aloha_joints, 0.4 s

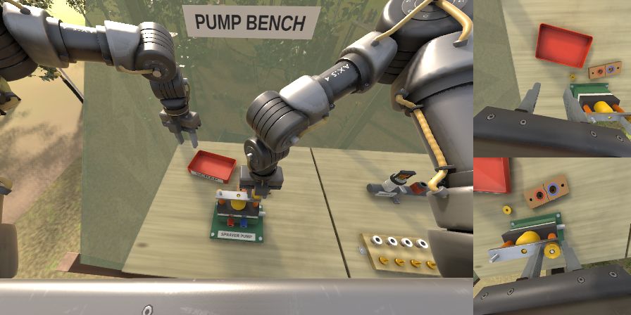R joints 113 5 -109 130 -63 7 -145, 358 -64 194, 0 -1 -100, -3 -100 1, 37. L joints 117 21 -115 101 -71 22 149, 527 171 258, 0 0 -100, -33 -94 0, 46. Torso joints 778. Base. Head 0 50. Camera 127 0 649, 64 0 -77, 0 -100 0
[2.043, 0.365, -2.000, 1.770, -1.240, 0.381, 2.605, 0.42, 1.972, 0.091, -1.905, 2.268, -1.098, 0.128, -2.539, 0.33, 0.778, 0.000, 0.000, 0.000, -0.001, 0.872]

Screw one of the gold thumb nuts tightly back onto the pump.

[2.043, 0.365, -1.999, 1.771, -1.240, 0.381, 2.606, 0.42, 1.973, 0.092, -1.905, 2.274, -1.098, 0.126, -2.534, 0.00, 0.777, 0.000, 0.000, 0.000, -0.001, 0.871]
